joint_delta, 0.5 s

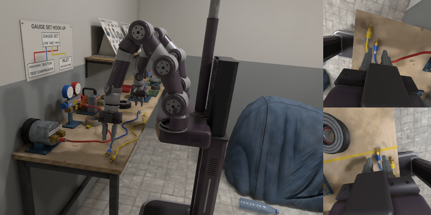R joints 19 14 23 123 -51 22 121, 328 -349 874, -1 -30 -95, -100 2 1, 30. L joints -5 20 9 132 -34 23 130, 340 215 879, -1 23 -97, 100 5 1, 30. Torso joints 650. Base. Camera 27 1092 1347, 9 -94 -32, -99 -13 8

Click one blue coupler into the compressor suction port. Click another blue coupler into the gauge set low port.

R503510644407353473663501 L501543615433326443688501 B500500500
